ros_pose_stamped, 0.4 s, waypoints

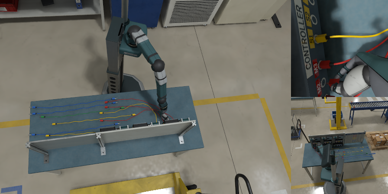R 510 -504 952, 78 -57 -28, -34 -1 -94, 1, tips 14 35 124, 17 59 126, 6 45 62. Base. Camera 200 -1088 2802, 3 38 -92, 98 19 11
pose: {position: {x: 0.5103, y: -0.5036, z: 0.9524}, orientation: {x: -0.436, y: 0.670, z: -0.562, w: 0.214}}
gripper: {position: 0.0014}
thumb: {thumb_x: 0.0144, thumb_y: 0.0355, thumb_z: 0.1244}
index: {index_x: 0.0175, index_y: 0.0585, index_z: 0.1258}
middle: {middle_x: 0.0065, middle_y: 0.0452, middle_z: 0.0617}
base: {forward: 0.0000, left: 0.0000, turn_left: 0.000}

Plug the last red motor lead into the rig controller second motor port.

pose: {position: {x: 0.5160, y: -0.5173, z: 0.9533}, orientation: {x: -0.419, y: 0.697, z: -0.543, w: 0.210}}
gripper: {position: 0.0001}
thumb: {thumb_x: 0.0168, thumb_y: 0.0521, thumb_z: 0.1190}
index: {index_x: 0.0189, index_y: 0.0413, index_z: 0.1193}
middle: {middle_x: 0.0064, middle_y: 0.0445, middle_z: 0.0624}
base: {forward: 0.0001, left: 0.0000, turn_left: 0.000}
